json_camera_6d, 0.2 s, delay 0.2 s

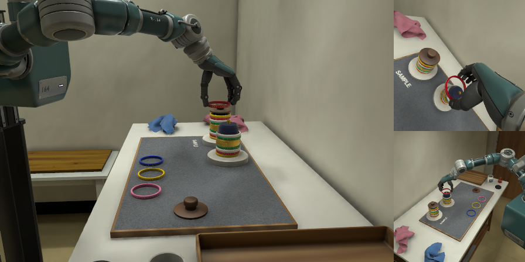R 63 -88 964, 2 97 25, 91 -12 40, 66, tips 15 7 124, 21 89 125, 4 88 125, -12 83 122, -27 85 109. Camera 361, 0 -96 -27
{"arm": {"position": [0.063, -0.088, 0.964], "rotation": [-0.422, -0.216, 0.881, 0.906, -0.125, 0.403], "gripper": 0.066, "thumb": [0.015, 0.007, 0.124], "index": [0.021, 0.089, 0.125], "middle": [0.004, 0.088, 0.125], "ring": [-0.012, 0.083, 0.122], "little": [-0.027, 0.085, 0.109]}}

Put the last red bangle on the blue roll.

{"arm": {"position": [0.091, -0.057, 0.939], "rotation": [-0.326, -0.227, 0.918, 0.945, -0.100, 0.311], "gripper": 0.051, "thumb": [0.016, 0.019, 0.124], "index": [0.021, 0.082, 0.125], "middle": [0.004, 0.085, 0.125], "ring": [-0.012, 0.083, 0.122], "little": [-0.027, 0.086, 0.109]}}
